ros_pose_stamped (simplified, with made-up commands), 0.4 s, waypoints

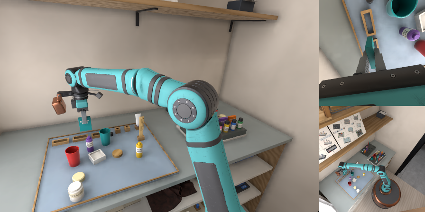R 729 410 117, 0 0 -100, -100 1 0, 15. Camera -88 405 557, 81 -41 -42, -43 -90 5
pose: {position: {x: 0.7290, y: 0.4099, z: 0.1170}, orientation: {x: 0.702, y: -0.712, z: 0.001, w: 0.000}}
gripper: {position: 0.0145}

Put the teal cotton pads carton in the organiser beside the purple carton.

pose: {position: {x: 0.7476, y: 0.2493, z: 0.1609}, orientation: {x: 0.707, y: -0.707, z: -0.001, w: 0.000}}
gripper: {position: 0.0124}
